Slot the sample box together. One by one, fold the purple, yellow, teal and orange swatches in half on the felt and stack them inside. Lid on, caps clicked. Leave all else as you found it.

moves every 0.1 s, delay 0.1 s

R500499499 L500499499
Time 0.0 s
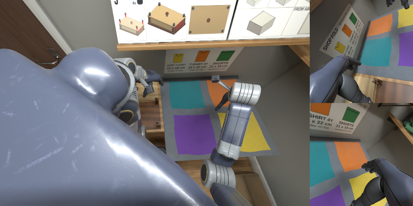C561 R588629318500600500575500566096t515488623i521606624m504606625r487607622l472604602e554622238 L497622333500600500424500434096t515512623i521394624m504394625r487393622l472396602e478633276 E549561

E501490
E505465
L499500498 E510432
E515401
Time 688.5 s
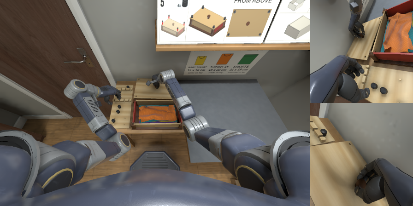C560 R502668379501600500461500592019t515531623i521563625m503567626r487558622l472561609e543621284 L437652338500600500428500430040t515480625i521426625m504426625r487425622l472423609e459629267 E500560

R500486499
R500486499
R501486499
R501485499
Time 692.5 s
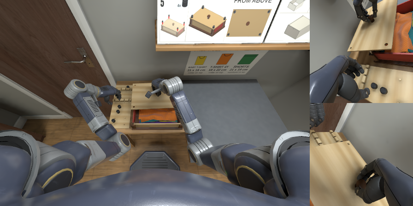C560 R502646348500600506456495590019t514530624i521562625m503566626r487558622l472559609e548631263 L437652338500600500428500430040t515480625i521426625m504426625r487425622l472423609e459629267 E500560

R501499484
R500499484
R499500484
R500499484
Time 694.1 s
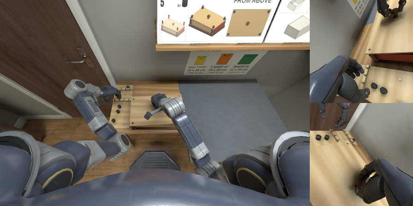C560 R502650325500600506456495590019t514530624i521562625m505566626r487558622l472559609e554634242 L437652338500600500428500430040t515480625i521426625m504426625r487425622l472423609e459629268 E500560

hold
hold
hold
hold
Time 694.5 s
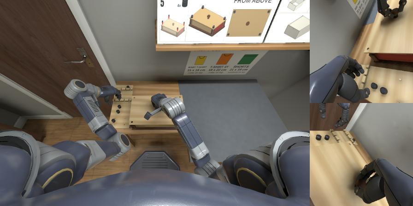C560 R502650325500600506456495590019t516530624i521562625m504566626r487558622l472559609e554634242 L437652338500600500428500430040t515480625i521426625m504426625r487425622l472423609e459629267 E500560

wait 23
R501499499
R501500499
R500501499
R500502499500499501500
R500502499
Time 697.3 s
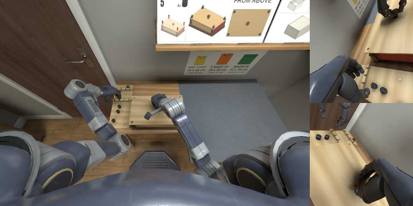C560 R502650325500600506456495590019t516530624i521562625m504566626r487558622l472559609e554634241 L437652338500600500428500430040t515480625i521426625m504426625r487425622l472423609e459629267 E500560

R501502499500500501500
hold
R500500499
hold
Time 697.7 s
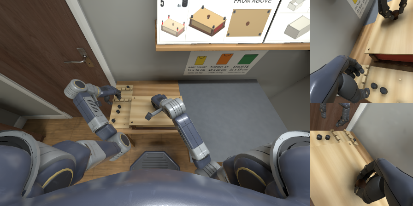C560 R502651325498600505456494589019t516530624i521562625m504566625r487558622l472559609e554634240 L437652338500600500428500430040t515480625i521426625m504426625r487425622l472423609e459629267 E500560

Rt503532487m501483492
hold
hold
R500500499
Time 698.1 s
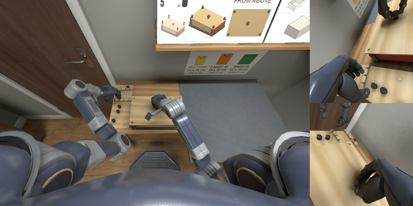C560 R502652325498600505456494589019t515530624i521562625m504566625r487558622l472559609e554634240 L437652338500600500428500430040t515480625i521426625m504426625r487425622l472423609e459629267 E500560

R500501499
R501502499
R501502499
R500503499
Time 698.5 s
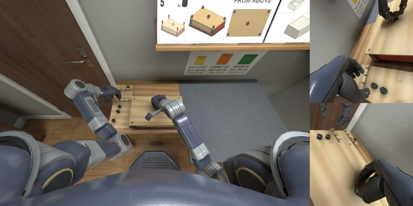C560 R502653325499600505456495589019t515530624i521562625m504566625r487558622l472559609e554634240 L437652338500600500428500430040t515480625i521426625m504426625r487425622l472423609e459629267 E500560

R500503499
R500502498
hold
R500500499
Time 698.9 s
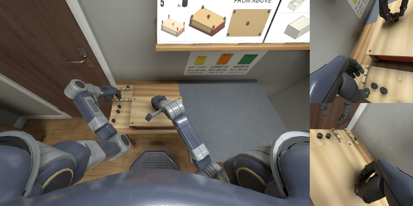C560 R502654325498600505456494589019t515530624i521562625m504566625r487558622l472559609e554634239 L437652338500600500428500430040t515480625i521426625m504426625r487425622l472423609e459629267 E500560

hold
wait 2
R501499499
R501500499
R501501499
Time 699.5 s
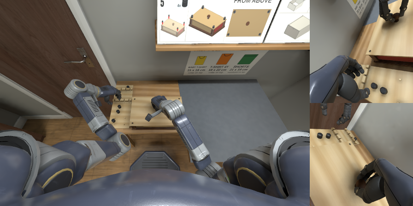C560 R502655325498600505456494589019t515530624i521562625m504566625r487558622l472559609e554634239 L437652338500600500428500430040t515480625i521426625m504426625r487425622l472423609e459629267 E500560

R500502499
R500502499
R500502499
R500502499
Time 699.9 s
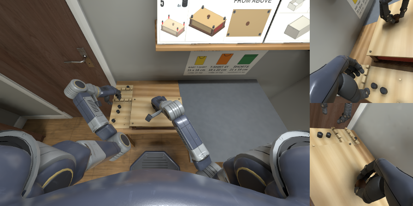C560 R502656325498600505456494589019t515530624i521562625m504566625r487558622l472559609e555634238 L437652338500600500428500430040t515480625i521426625m504426625r487425622l472423609e459629267 E500560

R500502499
hold
R501501498
hold
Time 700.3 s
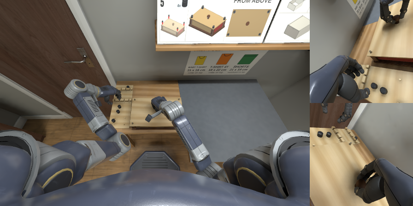C560 R502657325498600505456494589019t515530624i521562625m504566625r487558622l472559609e555634238 L437652339500600500428500430040t515480625i521426625m504426625r487425622l472423609e459629268 E500560

hold
Rt501517495i499491497m501491496
Rt500499500i500499500m500499500
Rt500499500i500501500m500501500r500502500l500502500
Rt500497500i500502500m500503500r500503500l500503500
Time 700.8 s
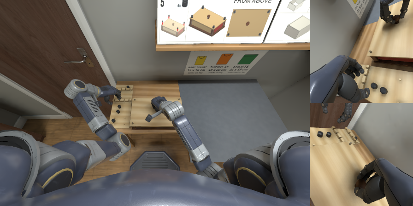C560 R502657325498600506456494589021t515528624i521563626m503567626r487558622l472559609e555634238 L437652339500600500428500430040t515480625i521426625m504426625r487425622l472423609e459629268 E500560

Rt500497500i500503500m500504500r500505500l500505500
R500501499t500492500i500508500m500507500r500512500l501509500
Rt500490500i500513499m500510499l500513500
Rt500493500i500510499m501506499r500510500
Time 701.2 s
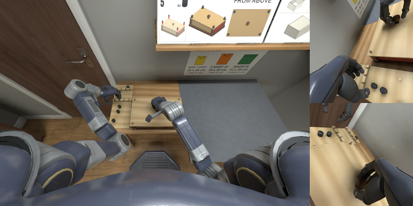C560 R502657325499600505456495589032t515523624i521569626m503573626r487566622l473566610e555634238 L437652339500600500428500430040t515480625i521426625m504426625r487425622l472423609e459629268 E500560

Ri500504500m501501500r500507500l500509500
Rr500505500
hold
hold
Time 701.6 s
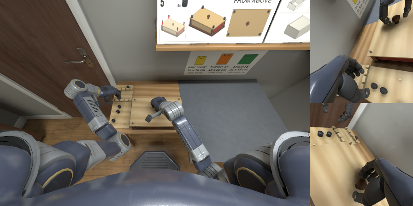C560 R502657325499600505456494589043t515518624i521576626m504576625r487575622l472577610e555634238 L437652339500600500428500430040t515480625i521426625m504426625r487425622l472423609e459629268 E500560

R501493499
R501487499
R502481499
R504479499
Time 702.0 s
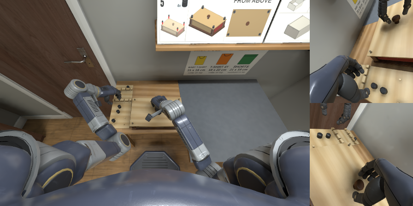C560 R502654325498600506456494589042t515518624i521575626m504576626r487576622l473578610e554634239 L437652339500600500428500430040t515480625i521426625m504426625r487425622l472423609e459629268 E500560

R511482499500498500500
R518487500499496500500
R524493500499495500500
R527496500499494499500
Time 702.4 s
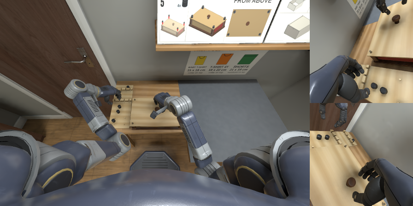C560 R508647325498600505452495588042t515518624i521575626m504576626r487576622l473578610e554634241 L437652339500600500428500430040t515480625i521426625m504426625r487425622l472423609e459629268 E500560

R529497499499494499500
R528497500498494499500
R528498500498495499500
R528498500499495499500 Lt500498500i500502500m500503500r500502500l500502500
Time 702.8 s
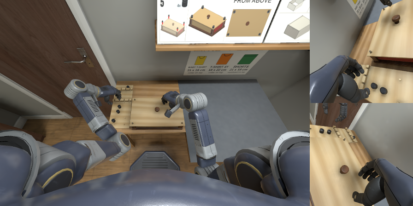C560 R520646325499600503444497583042t515518624i521575626m504576626r487576622l473578610e553634239 L437652339500600500428500430040t515480625i521426625m504426625r487425622l472423609e459629268 E500560

R528497500499494499500 L500501499t501493499m500502500
R528497500499494500500 L500504499t500498500i500502500m500502500
R528499500499494500500 L500506500
R528500500499494499500 L500508501
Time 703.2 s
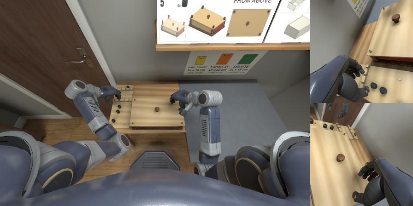C560 R532645326499600501437499578042t515518624i521575626m504576626r487576622l473578610e552634241 L437653339500600500428500430034t515477624i521428625m504428625r487427622l472425609e459629267 E500560

R528500500499493499500 L500509501t500501500
R528500500500492500500 L500508500
R528500500500492500500 L500508500
R528501500500492500500 L500508500
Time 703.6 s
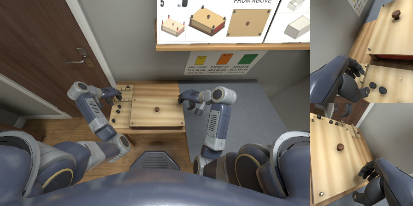C560 R544645326500600501429499570042t515518624i521575626m504576626r487576622l473578610e551634245 L437657339500600500428500430035t515478624i521428625m504428625r487427622l472425609e458630266 E500560

R528501501500492500500 L499508501
R528501501499493500500 L499508501
R528501500499493499500 L500509501
R528501500500492499500 L500508501
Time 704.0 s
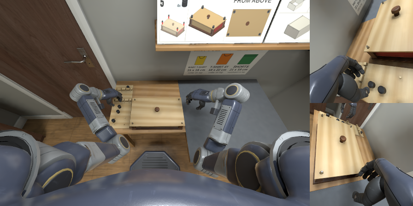C560 R557646326500600500421500562042t515518624i521575626m504576626r487576622l473578610e553633253 L437661340500600500428500430035t515478624i521428625m504428625r487427622l472425609e458630265 E500560

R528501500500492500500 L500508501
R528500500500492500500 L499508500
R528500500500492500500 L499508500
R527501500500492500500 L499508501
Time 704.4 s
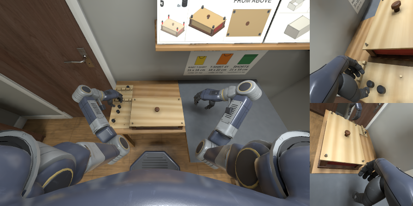C560 R569646327500600501414500551042t515518624i521575626m504576626r487576622l473578610e557632260 L437665341500600500428500430035t515478624i521428625m504428625r487427622l472425609e458630264 E500560

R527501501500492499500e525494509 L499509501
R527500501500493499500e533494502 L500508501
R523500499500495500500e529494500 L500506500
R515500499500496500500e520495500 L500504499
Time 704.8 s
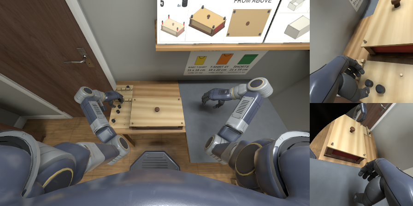C560 R581647327500600500409500542042t515518624i521575626m504576626r487576622l473578610e567629264 L436668341500600500428500430035t515478624i521428625m504428625r487427622l472425609e457630264 E500560

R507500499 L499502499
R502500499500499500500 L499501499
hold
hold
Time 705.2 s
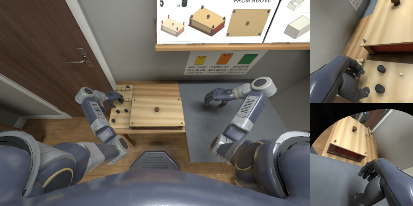C560 R584647327500600500408500539042t515518624i521575626m504576626r487576622l473578610e572628264 L436669342500600500428500430035t515478624i521428625m504428625r487427622l472425609e457630264 E500560

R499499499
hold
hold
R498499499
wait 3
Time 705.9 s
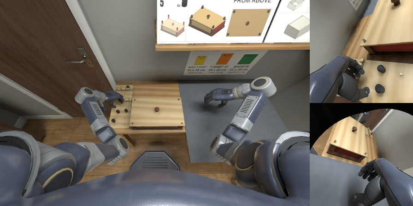C560 R583647327500600500408500539042t515518624i521575626m504576626r487576622l473578610e572628264 L436669341500600500428500430035t515478624i521428625m504428625r487427622l472425609e457630264 E500560

L500499498500499499500
L500500496500498499500
L499500494500497500500
L499500494500496500500
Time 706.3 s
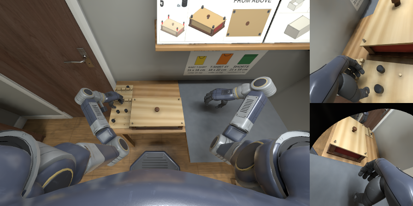C560 R583647327500600500408500539042t515518624i521575626m504576626r487576622l473578610e572628264 L436670340501600500430500429035t515478624i521428625m504428625r487427622l472425609e457631263 E500560

L499500493500495500500
L499501493500495500500
L499501493500495500500
L499501493500495500500
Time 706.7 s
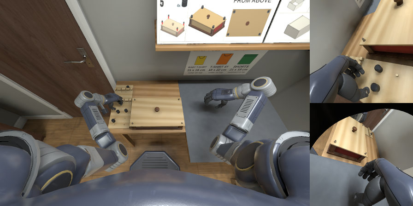C560 R583647327500600500408500539042t515518624i521575626m504576626r487576622l473578610e572628264 L436670338500600500435500424035t515478624i521428625m504428625r487427622l472425609e456632258 E500560

L499500492500495500500
L499500493500495500500
L499501493500495500500
L499501493500495500500
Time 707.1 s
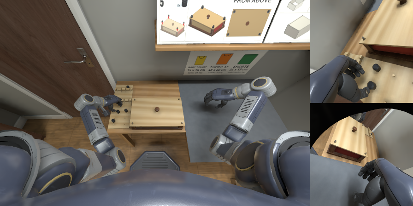C560 R583647327500600500408500539042t515518624i521575626m504576626r487576622l473578610e572628264 L436670335500600500441500419035t515478624i521428625m504428625r487427622l472425609e455633252 E500560

L499501493500495500500
L499500493500496500500
L500500494500497500500
L500500496501497500500
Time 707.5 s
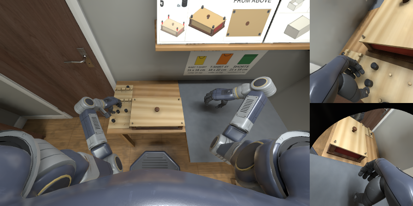C560 R583647327500600500408500539042t515518624i521575626m504576626r487576622l473578610e572628264 L435671333500600499447500415035t515478624i521428625m504428625r487427622l472425609e452634246 E500560

L499500497
hold
L500500499
L500500499
Lr500501500
L500501499
L500503499t500499500l500501500
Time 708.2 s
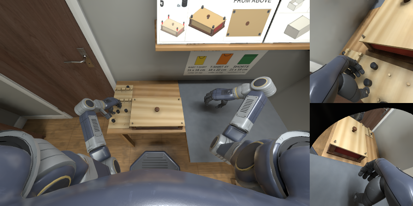C560 R583647327500600500408500539042t515518624i521575626m504576626r487576622l473578610e572628264 L435671332500600500449500414035t515478624i521428625m504428625r487427622l472425609e451634243 E500560

L500505499i500501500m500501500
L500506499t501500500i500499500r500501500l500502500
L500506499t500495500i500502500m500502500
L500506499t500499500
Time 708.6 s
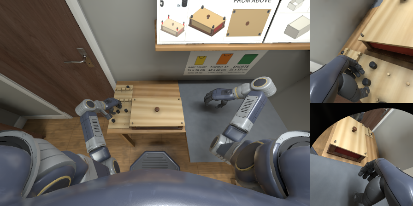C560 R583647327500600500408500539042t515518624i521575626m504576626r487576622l473578610e572628264 L436673332500600500449500414034t515477624i521428625m504429625r487428622l472426609e451634243 E500560

L500506499t500495499i500503499
L499506499t500501500i501500500r500501500
L499505499i500500501
L499504499i500500501
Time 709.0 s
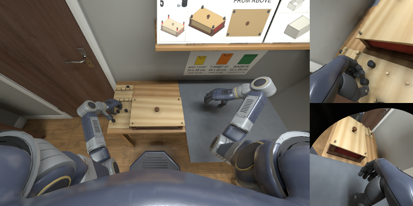C560 R583647327500600500408500539042t515518624i521575626m504576626r487576622l473578610e572628264 L436676332500600500448500414029t515474624i521431625m504430625r487429622l472427609e450634242 E500560

hold
Lt500501500
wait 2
Lt500495500i500506500m500505500r500505500l500505500
Lt500495500
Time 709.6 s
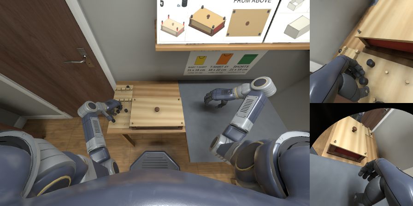C560 R583647327500600500408500539042t515518624i521575626m504576626r487576622l473578610e572628264 L435677332500600500449500414031t515476624i521430626m504430625r487430622l472427609e450634242 E500560

Li500507500m500505500r500506500l500505500
Lt500496500i500507500m500505500r500506500l501506500
Lt500496500i500507500m500505500r500506500l501506500
Lt500496500i500507499m500505500r500506500l500506500
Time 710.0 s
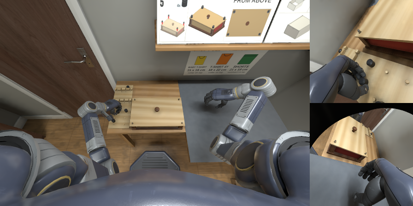C560 R583647327500600500408500539042t515518624i521575626m504576626r487576622l473578610e572628264 L435677332500600500449500414018t515471624i521439626m504437625r487437622l472435609e450634242 E500560

Lt500501500i500502499m500506500r500506500l500505500
L500500499t501492498i500506498m500502499r500506500l500507500
Lt502477492i499512495m500504497
Lt504464485i499518493m500506496
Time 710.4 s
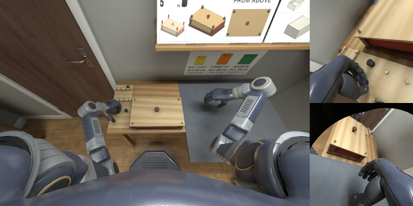C560 R583647327500600500408500539042t515518624i521575626m504576626r487576622l473578610e572628264 L435677332500600500449500414015t515471625i521442626m504440626r487445622l472442609e450634242 E500560

Lt504464484i498520492m501509496
Lt505467485i498521491m501511495
Lt505470486i498523490m501514494r500501500l500501500
hold
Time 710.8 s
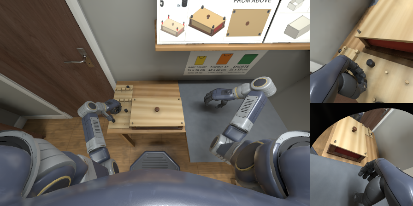C560 R583647327500600500408500539042t515518624i521575626m504576626r487576622l473578610e572628264 L435677332500600500449500414011t514465623i520440626m504437626r487446622l473444609e450634242 E500560

hold
L500494499
L500487499t503469485i504524490m502511495
L500480499
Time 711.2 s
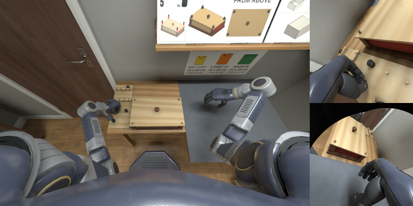C560 R583647327500600500408500539042t515518624i521575626m504576626r487576622l473578610e572628264 L436675332500600500448500414011t516466624i516440626m503440625r487447622l473445609e450634242 E500560

L501475499
L504473500t502470486i499521491m500513494
L507474501m500515493
L510475501t504471487i497516493m501519492r500502500l500501500
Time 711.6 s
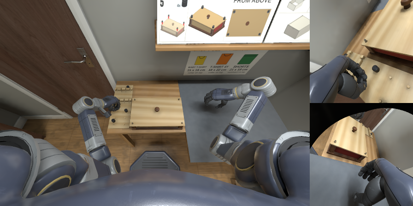C560 R583647327500600500408500539042t515518624i521575626m504576626r487576622l473578610e572628264 L437665332500600500449500414004t514462622i523450623m503435627r487447622l473445609e451634244 E500560

L512476501t501481492i498504499m503524489l500502500e509499512
L514479501t501491497i498500500m503522491e509499510
L517481501t501498500i499497502m501519492e506499508
L518485502t502493498i500497501m500522490e503499505
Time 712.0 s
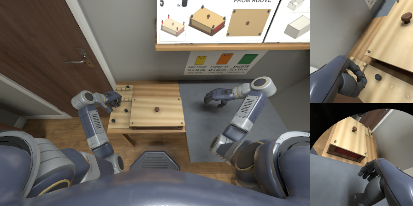C560 R583647327500600500408500539042t515518624i521575626m504576626r487576622l473578610e572628264 L442655333500600500449500414000t513459622i520458620m504431628r487449622l473447609e454633247 E500560

L521489502499501499500t503489496i500499500m501523489
L524493503t504486495i500501500m503523490
L525496503500501500500t505487495m503522490
L526497503t505488496
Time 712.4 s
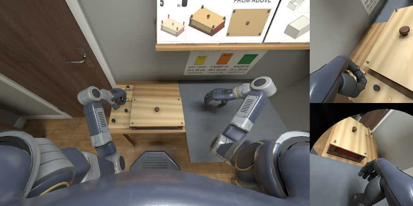C560 R583647327500600500408500539042t515518624i521575626m504576626r487576622l473578610e572628264 L452651334501600499448500415000t512460622i520459620m503432628r487449622l473447609e455633249 E500560

L526497502t506481492i500499500m501519492
L526497502m502518493
L526497503501501500500
L526497503m502519492
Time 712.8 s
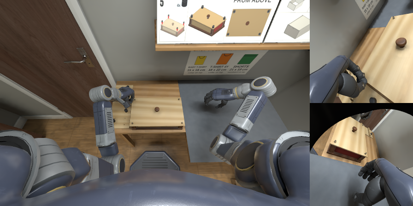C560 R583647327500600500408500539042t515518624i521575626m504576626r487576622l473578610e572628264 L464650336500600500447500415000t511460622i520458620m503432628r487449622l473447609e455633248 E500560

L526497503500501500500
L526497503t506483493
L526497503500501499500
L527496502
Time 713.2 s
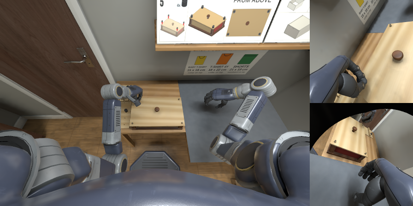C560 R583647327500600500408500539042t515518624i521575626m504576626r487576622l473578610e572628264 L476649337500600499446500416000t511460622i520458620m503432628r487449622l473447609e457633249 E500560

L526496503501501500500
L526498503
L526499503500501500500
L526500502
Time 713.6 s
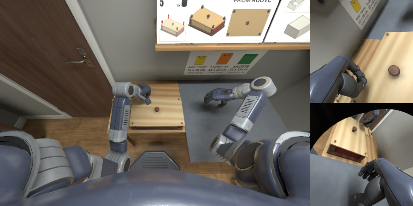C560 R583647327500600500408500539042t515518624i521575626m504576626r487576622l473578610e572628264 L487648339500600500445500417000t511460622i520458620m503432628r487449622l473447609e460632251 E500560

L526500503e513496504
L525501503
L526501503500501500500t505484494m501520491
L526501503
